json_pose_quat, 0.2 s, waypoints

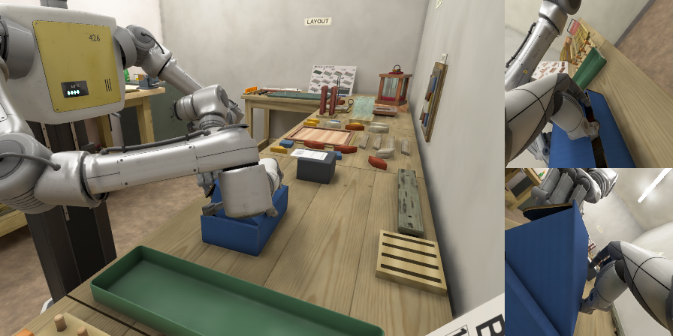R 682 1 91, 10 60 -79, -37 76 54, 49, tips 11 7 134, 17 96 135, 7 47 80, -11 44 71. L 552 -26 91, 38 -1 -93, -11 99 -5, 23, tips 14 -24 134, 16 -78 136, 7 -47 80, -11 -43 71. Base. Camera 903 -572 407, -39 84 -37, 90 43 0
{"right": {"position": [0.682, 0.001, 0.091], "rotation": [0.104, -0.163, 0.932, 0.305], "gripper": 0.049, "thumb": [0.011, 0.007, 0.134], "index": [0.017, 0.096, 0.135], "middle": [0.007, 0.047, 0.080], "ring": [-0.011, 0.044, 0.071]}, "left": {"position": [0.552, -0.026, 0.091], "rotation": [0.192, -0.057, 0.980, -0.015], "gripper": 0.023, "thumb": [0.014, -0.024, 0.134], "index": [0.016, -0.078, 0.136], "middle": [0.007, -0.047, 0.080], "ring": [-0.011, -0.043, 0.071]}, "base": [0.000, 0.000, 0.000]}

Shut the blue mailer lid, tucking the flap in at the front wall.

{"right": {"position": [0.681, 0.001, 0.091], "rotation": [0.102, -0.161, 0.933, 0.306], "gripper": 0.045, "thumb": [0.012, 0.011, 0.134], "index": [0.016, 0.096, 0.135]}, "left": {"position": [0.567, -0.026, 0.093], "rotation": [0.228, -0.060, 0.972, -0.013], "thumb": [0.014, -0.024, 0.135], "index": [0.015, -0.079, 0.135]}, "base": [0.000, 0.000, -0.001]}
